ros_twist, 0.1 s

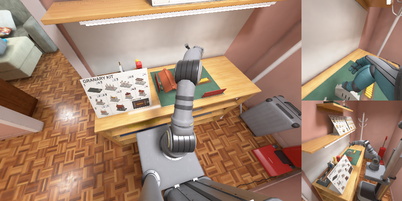R 600 -338 219, 54 12 -83, 21 -98 0, 33, tips 12 16 104, 17 62 105, 3 62 105. Base. Head -15 58. Camera 7 140 715, 51 -14 -85, -26 -97 0

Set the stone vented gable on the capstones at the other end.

twist: {linear: {x: -0.001, y: -0.017, z: -0.088}, angular: {x: 0.00, y: 0.02, z: 0.07}}
gripper: {position: 0.034}
thumb: {thumb_x: 0.000, thumb_y: 0.000, thumb_z: 0.000}
index: {index_x: 0.000, index_y: 0.000, index_z: 0.000}
middle: {middle_x: 0.000, middle_y: 0.000, middle_z: 0.000}
cmd_vel: {linear: {x: 0.000, y: 0.000}, angular: {z: 0.00}}
head: {pan: 0.00, tilt: 0.00}
